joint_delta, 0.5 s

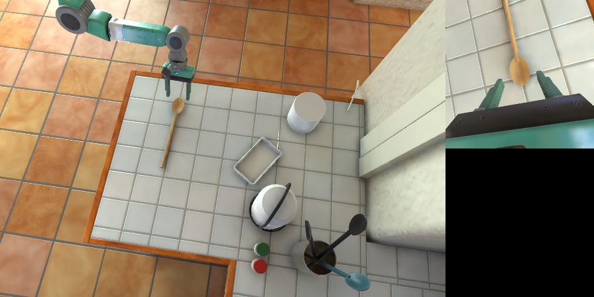R joints -55 -26 34 109 -16 -89 -87, 304 -92 52, 18 -47 -87, -93 -36 0, 69. Torso joints 407. Base. Camera 756 -496 1086, -17 28 -94, 85 53 1

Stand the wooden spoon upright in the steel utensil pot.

R500517528425499565493494 B500500500
